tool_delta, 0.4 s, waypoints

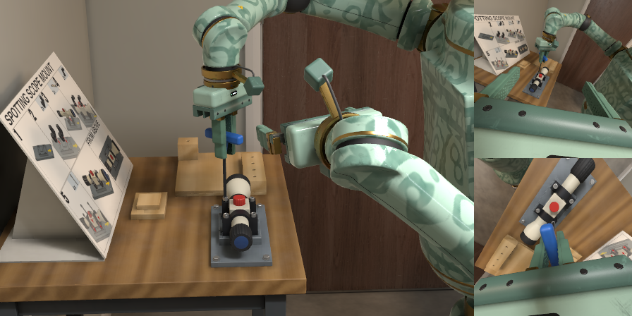R -28 508 1312, 2 100 -2, -59 0 -81, 15. L 86 339 958, -22 18 96, 96 -10 24, 110. Base. Camera 666, -1 37 93, 100 1 0

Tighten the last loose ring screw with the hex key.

R501500505500499532485 L500500500 B500500500
